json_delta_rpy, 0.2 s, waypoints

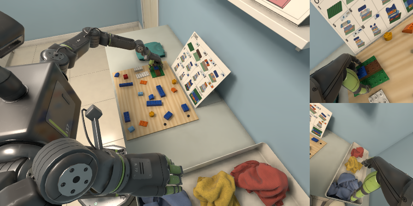R 370 -261 414, 0 0 -100, 100 0 0, 96, tips 15 -12 123, 21 106 124, 4 106 125, -13 107 122, -28 104 102. L 510 549 34, -1 -5 -100, -99 -13 1, 51, tips 17 -3 124, 16 -93 126, 7 -43 74, -10 -40 64, -22 -40 58. Base. Camera 377 -349 820, 7 59 -80, 99 -16 -3

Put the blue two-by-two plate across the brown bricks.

{"right": {"position": {"x": 0.5, "y": 0.4, "z": 0.0}}, "left": {"position": {"x": 1.1, "y": 0.9, "z": 21.2}, "rotation": {"roll": -0.1, "pitch": 0.1, "yaw": 0.0}, "thumb": {"thumb_x": -2.0, "thumb_y": 0.1, "thumb_z": 0.0}, "index": {"index_x": -1.0, "index_y": -1.0, "index_z": 0.0}, "middle": {"middle_x": 0.0, "middle_y": -0.8, "middle_z": -0.7}, "ring": {"ring_x": 0.0, "ring_y": 0.0, "ring_z": 0.9}, "little": {"little_x": 1.0, "little_y": 0.0, "little_z": 1.0}}, "base": {"forward": 0.1, "left": 0.0, "turn_left": 0.0}}
